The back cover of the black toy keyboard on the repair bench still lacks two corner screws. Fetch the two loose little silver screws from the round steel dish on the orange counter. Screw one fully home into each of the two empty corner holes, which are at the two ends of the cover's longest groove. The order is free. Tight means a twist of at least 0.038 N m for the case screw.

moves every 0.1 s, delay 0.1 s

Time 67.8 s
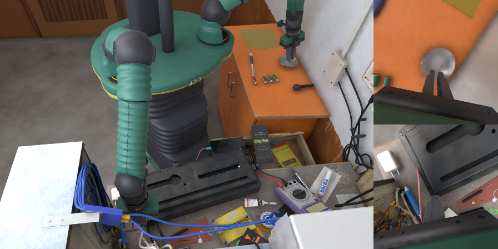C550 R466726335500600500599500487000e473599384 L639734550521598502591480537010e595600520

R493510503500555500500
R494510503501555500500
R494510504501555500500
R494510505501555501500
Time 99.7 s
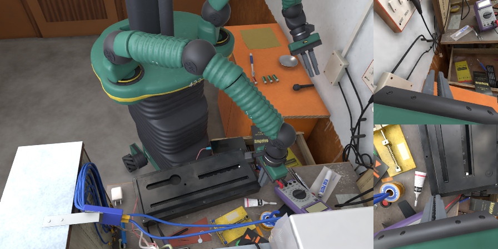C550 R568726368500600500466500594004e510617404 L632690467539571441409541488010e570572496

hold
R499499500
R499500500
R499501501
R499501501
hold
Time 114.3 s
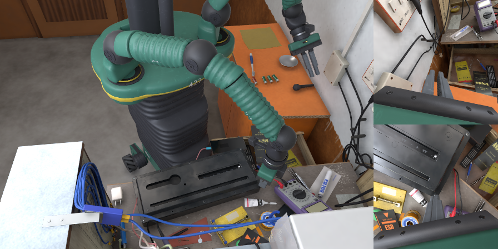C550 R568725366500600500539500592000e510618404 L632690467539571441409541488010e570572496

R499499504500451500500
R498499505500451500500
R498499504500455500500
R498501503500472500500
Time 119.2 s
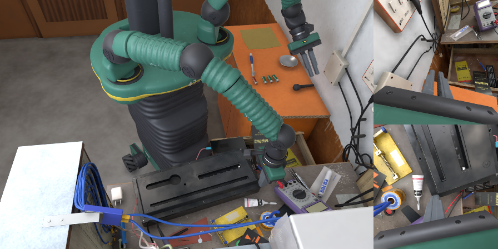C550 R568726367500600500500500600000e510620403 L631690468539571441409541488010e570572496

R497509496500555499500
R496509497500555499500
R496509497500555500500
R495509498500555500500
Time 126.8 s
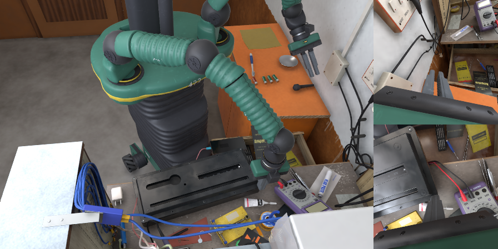C550 R566726365500600500598500519000e512620407 L632690467539571441409541488010e570573496

R500494501499481500500
R501495502500462500500
R501498502500453500500
R502499503500451500500
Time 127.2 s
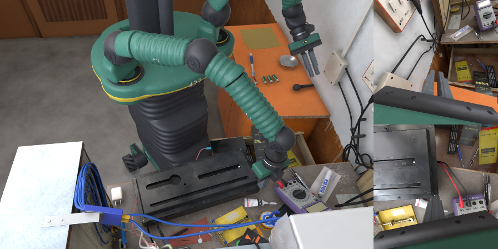C550 R566725365500600500585500552000e512618406 L632690467539571441409541488010e570572496

R502499504500451500500
R501498504500451500500
R499498504500452500500
R499498504500452500500
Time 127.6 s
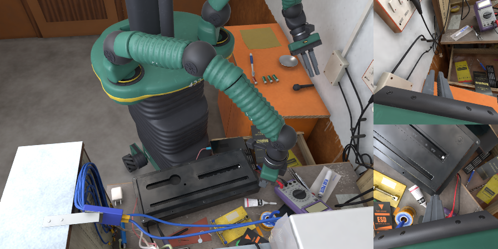C550 R567725366500600500522500598000e509618403 L632690467539571441409541488010e570572496

R498499504500451500500
R498499503500454500500
R498501503500471500500
R498503502
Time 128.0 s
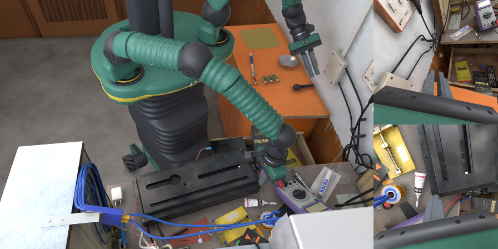C550 R567725368500600500465500594000e508618401 L632690467539571441409541488010e570572496

R499505501
R499505500
R499506500
R499508500500502500500
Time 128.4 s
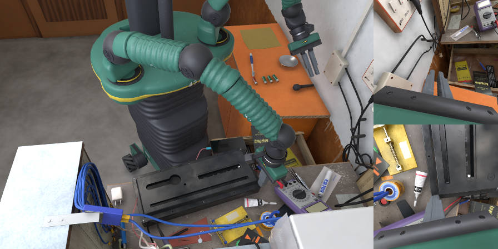C550 R567726368500600499462500592000e508619401 L631690468539571441409541488010e570572496

R499509499501511500500
R499509498501523499500
R499509497501537499500
R499509496500549500500
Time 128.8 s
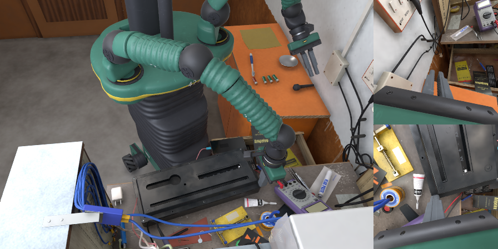C550 R567726367500600500483501598000e509620401 L631690468539571441409541488010e570572496

R498509496500554500500
R497509496500555500500
R497509496501556500500
R496509497501556500500e506505509
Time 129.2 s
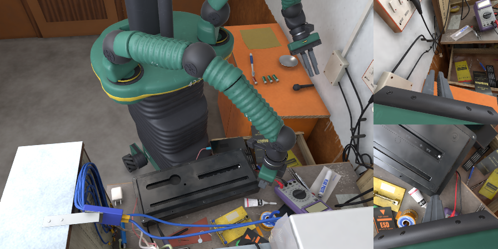C550 R567726366500600500564500577000e511621404 L631690468539571441409541488010e570572496

R495509497500555499500
R495508498499552500500
R496505499499534500500
R497501499500514500500
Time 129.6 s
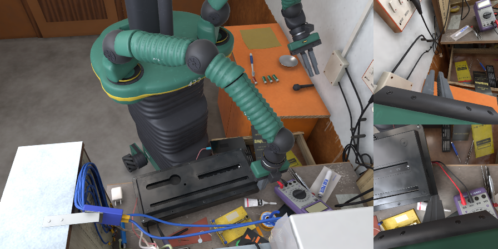C550 R566726365500600500597500524000e513620407 L631690468539571441409541488010e570572496

R498498499
R498495500500497500500
R500494501499481500500
R501495502499463500500
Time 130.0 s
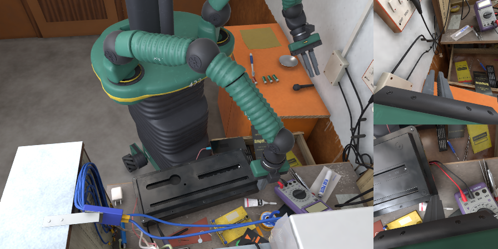C550 R566726365500600500596500529000e512618407 L632690467539571441409541488010e570572496

R502497502500453500500
R502498502500451500500
R501499503500451500500
R500499503500452500500
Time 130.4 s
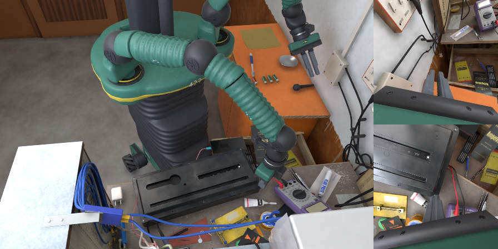C550 R567725365500600500561500579000e511619405 L632690467539571441409541488010e570572496

R500498505500452500500
R500498505500451500500
R502499505500451500500
R502499505500455500500
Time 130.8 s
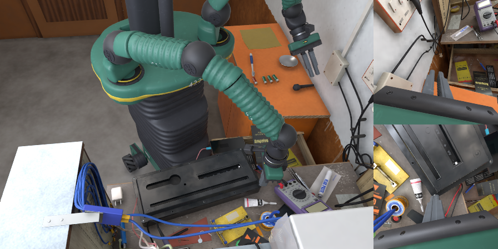C550 R568725367500600500486500599000e509618403 L632690467539571441409541488010e570572496

R501499504500471499500
hold
hold
hold
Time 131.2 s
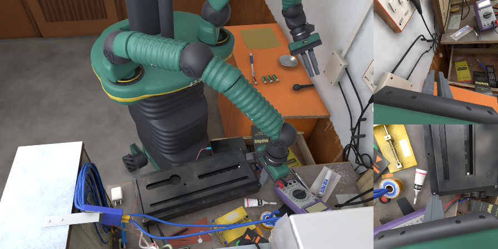C550 R569725368500600500461500592000e508618402 L632690467539571441409541488010e570572496

R496500499
R494501498
R495503499500500500500
R497505500
R499507500
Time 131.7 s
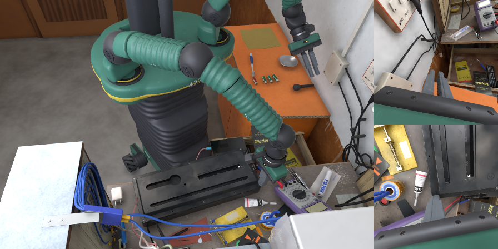C550 R567726368500600500462500592000e508618401 L632690467539571441409541488010e570572496

R499508500500502500500 L499499500
R499509499500511500500
R499509498501523500500
R499509497501537500500
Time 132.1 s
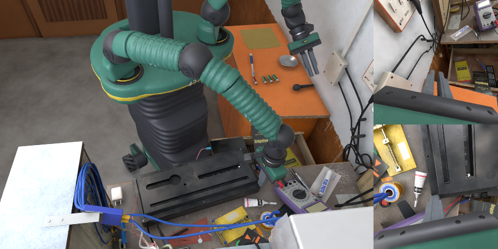C550 R567726368500600499472501596000e509619402 L631690468539571441409541488010e570572496

R499509496500548500500
R498509496500554500500
R497509496500555500500
R497509496500555500500
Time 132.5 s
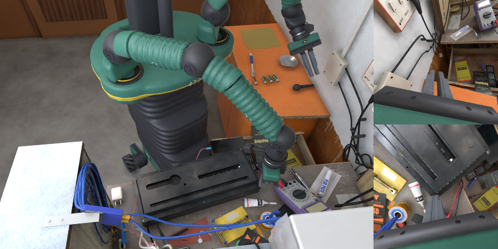C550 R567727366500600500530500596000e510620404 L631690468539571441409541488010e570572496

R496509497500555500500
R495509498500555500500
R495508498500552500500
R496505499500533500500
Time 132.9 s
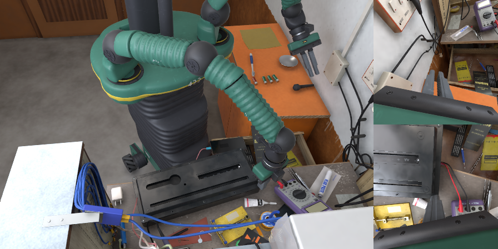C550 R566727365500600500593500538000e512621407 L631690468539571441409541488010e570572496

R497501499499513500500
R498498499
R498495499499497500500
R500494501500480500500
